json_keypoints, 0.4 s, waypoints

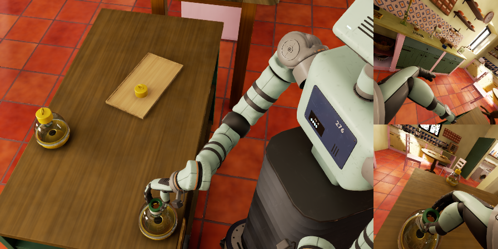R 531 -70 952, 29 21 -93, 58 -82 0, 34, tips 12 15 104, 18 61 105, 3 61 105. L 453 232 1129, 70 -66 -28, -60 -75 28, 81, tips 13 10 103, 18 -89 104, 3 -89 105. Base. Camera 600 435 1987, -19 -58 -79, -95 32 0
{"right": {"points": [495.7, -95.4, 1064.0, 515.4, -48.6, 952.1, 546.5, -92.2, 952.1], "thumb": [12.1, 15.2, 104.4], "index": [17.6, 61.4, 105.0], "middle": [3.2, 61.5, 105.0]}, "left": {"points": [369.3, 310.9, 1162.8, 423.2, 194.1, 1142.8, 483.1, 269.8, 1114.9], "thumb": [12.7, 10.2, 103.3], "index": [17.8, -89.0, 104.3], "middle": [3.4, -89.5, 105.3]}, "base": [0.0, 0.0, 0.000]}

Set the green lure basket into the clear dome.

{"right": {"points": [494.8, -95.4, 1064.1, 515.9, -49.3, 952.3, 546.0, -91.5, 952.6], "thumb": [11.8, 14.7, 104.4], "middle": [3.2, 62.0, 105.6]}, "left": {"points": [369.3, 310.8, 1162.7, 423.1, 194.0, 1142.7, 483.1, 269.8, 1114.8]}}
